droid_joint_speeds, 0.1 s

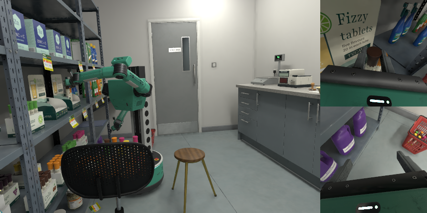R joints -66 7 -13 128 135 107 121, -68 -346 532, -43 -70 -57, -90 32 29, 110. L joints 117 10 -104 89 6 25 -74, 519 -247 1096, -14 -95 -27, -99 14 -1, 33. Torso joints 457. Base. Camera 1530 1391 1170, -81 -56 -17, -56 83 -5

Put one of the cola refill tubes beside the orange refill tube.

[0.00, 0.00, 0.00, 0.00, 0.00, 0.00, 0.00, 0.00, -0.04, 0.00, 0.00, 0.02, -0.02, -0.02, -0.02, 0.74, 0.000, 0.000, 0.000, 0.00]
